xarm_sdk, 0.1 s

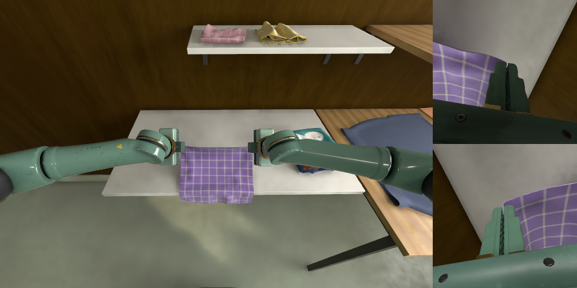R 565 -131 876, 66 14 -74, -75 -1 -67, 2. L 568 134 876, 66 -13 -74, 74 0 67, 2. Base. Head 0 48. Camera 155 0 1347, 67 0 -74, 0 -100 0
right.set_servo_cartesian([565.4, -131.1, 875.6, -138.0, 5.7, -84.3])
right.set_gripper_position(15)
left.set_servo_cartesian([568.2, 133.6, 875.9, 137.6, 5.4, 84.8])
left.set_gripper_position(16)
base.move(0.0, 0.0, 0.0)
head.move(0.1, 47.9)

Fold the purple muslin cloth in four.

right.set_servo_cartesian([572.9, -131.1, 876.1, -137.9, 5.7, -84.3])
right.set_gripper_position(1)
left.set_servo_cartesian([574.7, 134.6, 876.4, 137.6, 5.4, 84.8])
left.set_gripper_position(34)
base.move(-0.1, 0.0, 0.0)
